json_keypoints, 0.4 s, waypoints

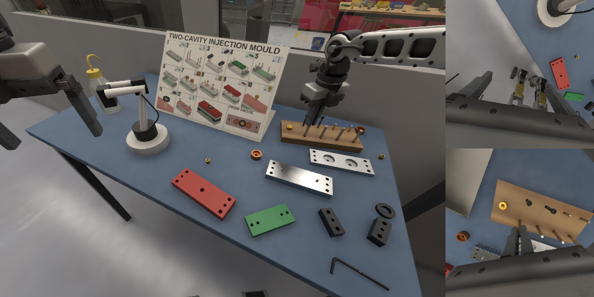R 546 -310 925, 0 0 -100, 26 -97 0, 6. L 350 250 1071, 0 0 -100, 20 -98 0, 110. Base. Camera 121 -5 1253, 70 -5 -71, -6 -100 0
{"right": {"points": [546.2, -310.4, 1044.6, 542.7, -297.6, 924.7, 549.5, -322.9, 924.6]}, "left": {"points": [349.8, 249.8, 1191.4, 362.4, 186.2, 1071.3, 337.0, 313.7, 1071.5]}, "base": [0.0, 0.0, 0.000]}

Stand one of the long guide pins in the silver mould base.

{"right": {"points": [524.1, -282.3, 1088.8, 521.3, -272.5, 968.8, 526.5, -291.8, 968.8]}, "base": [-0.1, 0.0, 0.000]}
